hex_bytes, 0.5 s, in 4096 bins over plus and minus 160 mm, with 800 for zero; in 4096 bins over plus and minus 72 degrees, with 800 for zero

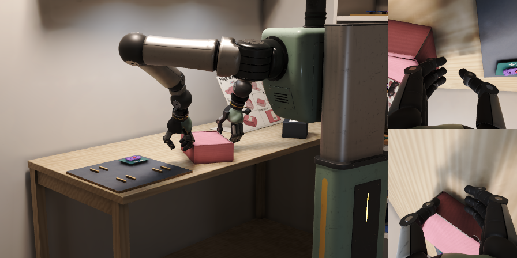R 131 507 2220, -27 92 28, 65 39 -65, 50, tips 0 -35 145, 23 32 146, 0 33 147, -23 33 147. L -64 491 2015, -7 85 53, -96 9 -28, 24, tips 0 22 145, 23 -21 146, 0 -19 146, -23 -20 147. Base. Camera 563, 0 21 98, 100 1 0

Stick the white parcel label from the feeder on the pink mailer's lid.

8855793C680080080099D80080080080080080080080080080080080061B7CC4D4800800800CE8800800800800800800800800800800800800800800800
